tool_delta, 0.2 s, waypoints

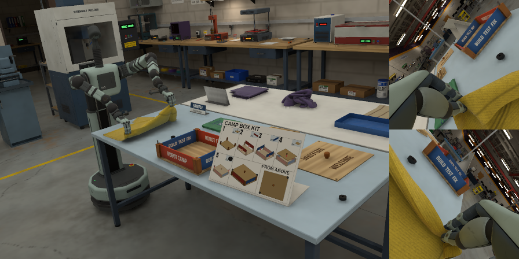R -499 746 2117, 19 96 -22, 62 -29 -73, 0, tips 12 31 106, 19 42 105, 2 42 106, -11 38 102. L -231 659 2343, 19 96 -22, -62 29 73, 0, tips 12 -32 106, 17 -43 106, 4 -43 106, -10 -38 103. Base. Camera 1613, -3 34 94, 99 10 0

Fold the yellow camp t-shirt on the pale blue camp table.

R500523530495500500500t503527488i498486494m502493496r500501500 L501477528505500500500t503474488i499515494m500507497r500499500 B501500500
